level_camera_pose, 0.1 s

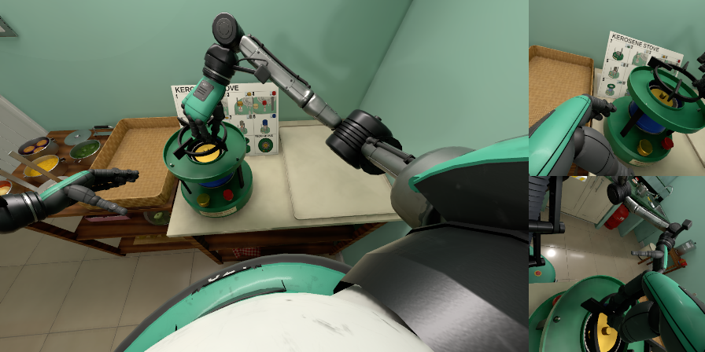R -136 321 350, -9 99 8, -62 1 -79, 0, tips 15 39 124, 24 52 125, 6 53 126, -10 43 56, -22 42 51. L -339 385 222, 80 59 13, 24 -10 -97, 96, tips 15 12 123, 21 -106 124, 4 -106 125, -13 -107 122, -28 -104 102. Base. Head -20 54. Camera 627, 1 82 57, 100 -1 0
R466580337491599508438501421000t500500500i500500500m500500500r500500500l500500500 L415596305580559513524490403096t500500500i500500500m500500500r500500500l500500500 B500500500 E500500

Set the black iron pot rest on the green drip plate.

R466583338490599509439501421000t506541474i494479489m498477484l501499501
